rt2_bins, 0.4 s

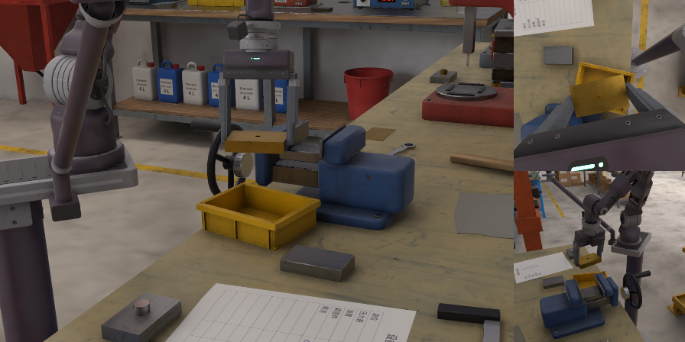R 387 -91 166, -11 -20 -97, -86 51 0, 100. Camera 20 -1264 527, 28 90 -32, 95 -31 -4

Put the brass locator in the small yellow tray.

0 119 124 99 129 127 71 56
